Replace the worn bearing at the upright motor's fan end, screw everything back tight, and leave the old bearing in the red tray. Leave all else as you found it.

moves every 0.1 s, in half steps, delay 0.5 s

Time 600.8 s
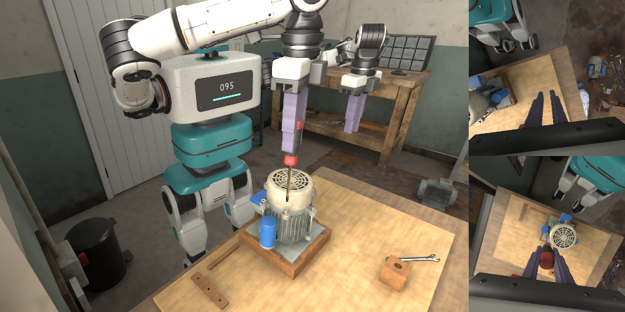C529 R529565374500600500540500591028e457517372 L590585442500600500581500558018e605538512

hold
hold
R500504500500548500500
R500504500500594500500
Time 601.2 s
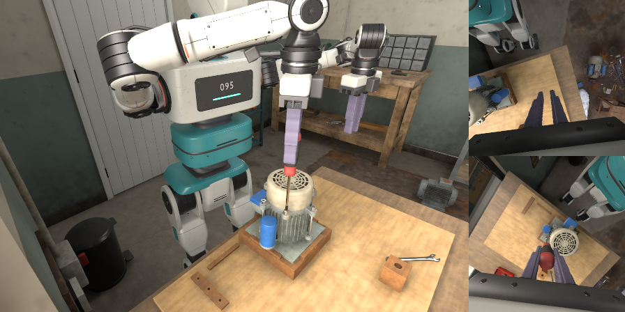C529 R529569374500600500529500596028e456518371 L590585442500600500581500558018e605538512

R500502500500610500500e497482510
R502502501500612500500
R502504501500610500500
R500504500500610500500e499480512
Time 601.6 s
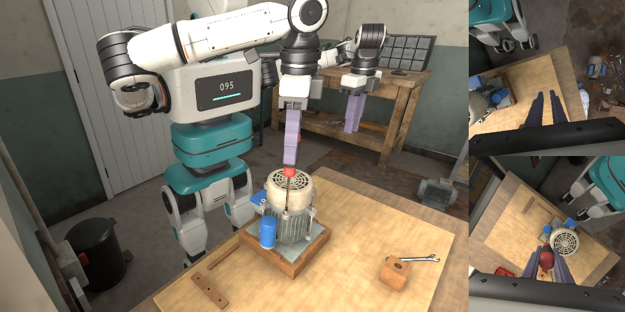C529 R529569374500600500534500594028e456518371 L590585442500600500581500558018e605538512

R500504500500610500500
R500504500500610500500
R501504498502612501500e501478516
R501502498502612501500
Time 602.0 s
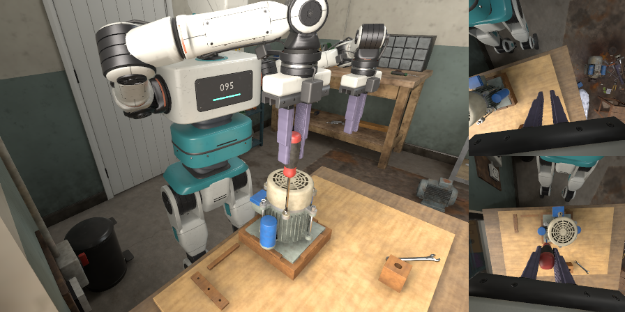C529 R530569374500600500592500538028e455514374 L590585442500600500581500558018e605538512

R500502500500610500500
R500502500499610502500
R500504500500610500500e503478520
R500504500500610500500
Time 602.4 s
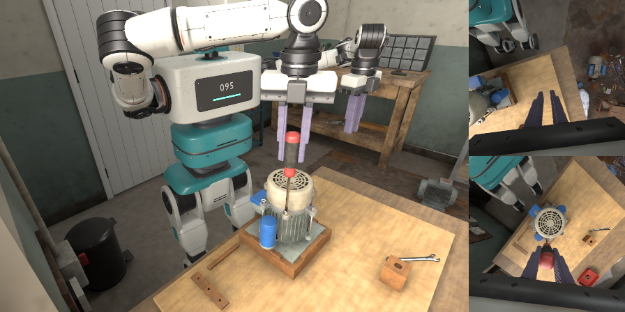C529 R530569374500600500590500456028e455510377 L590585442500600500581500558018e605538512

R500504500500610500500
R501504498502610501500e505478523 L501500498
R501504498502610501500
R500504500500612500500
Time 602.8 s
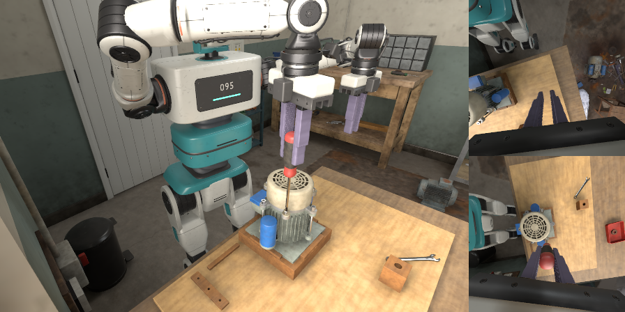C529 R530569374500600500526500403028e455505380 L590585442500600500581500558018e605538512

R499502502500612500500e501488513
R500502500500610500500e502498501
R500502500500610500500e502500501
R498502499500610500500e500500500
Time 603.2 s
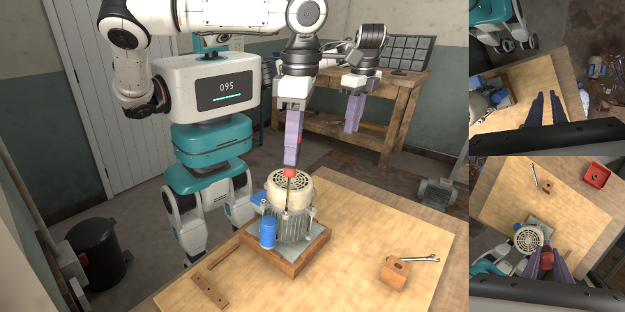C529 R530569373500600500445500416028e456500385 L590585442500600500581500558018e605538512

R498504499500610500500e500500500
R498504499500610500500e499498502
R499504502500610500500e500500500
R499504502500604500500
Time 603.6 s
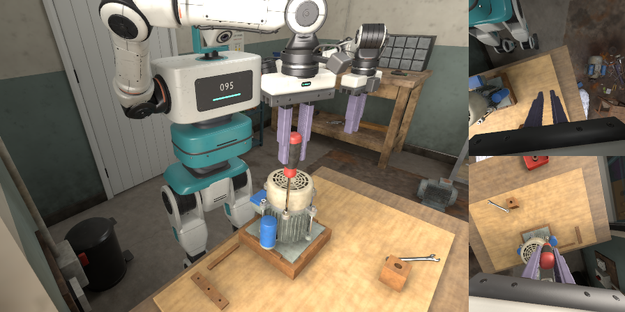C529 R530569374500600500401500486028e456499387 L590585442500600500581500558018e605538512

R500504500500564500500
R500502500502522501500
hold
hold
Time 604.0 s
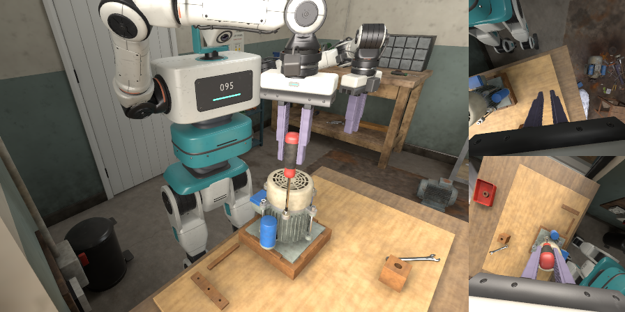C529 R529569374500600500424500565028e455498387 L590585442500600500581500558018e605538512

R500496500
R500492500500492500500
R500492500500454500500
R501496498500416500500
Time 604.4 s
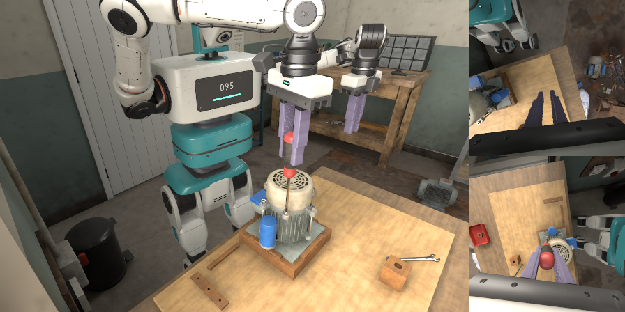C529 R529569374500600500455500589028e456497389 L590585442500600500581500558018e605538512

R501498498500400500500
R503500500500398500500
R503500500500398500500
R500500500500398500500
